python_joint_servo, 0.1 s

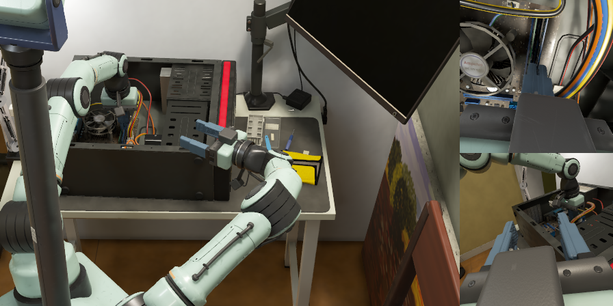R joints -1 59 23 78 57 65 -126, 427 176 283, -26 97 0, 97 26 0, 60. L joints 31 53 -5 49 -10 57 11, 481 530 74, 10 4 -99, 68 -74 4, 2. Torso joints 336. Camera -447 -811 1411, 53 52 -67, 71 -71 1
right.servo_j([-0.012, 1.024, 0.400, 1.362, 1.002, 1.143, -2.198])
right.gripper.move(0.060)
left.servo_j([0.548, 0.920, -0.089, 0.855, -0.168, 1.003, 0.189])
left.gripper.move(0.002)
torso.move(0.336)

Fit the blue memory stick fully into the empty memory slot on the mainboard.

right.servo_j([-0.011, 1.025, 0.400, 1.361, 1.002, 1.143, -2.197])
left.servo_j([0.532, 0.936, -0.105, 0.837, -0.183, 1.013, 0.206])
left.gripper.move(0.000)
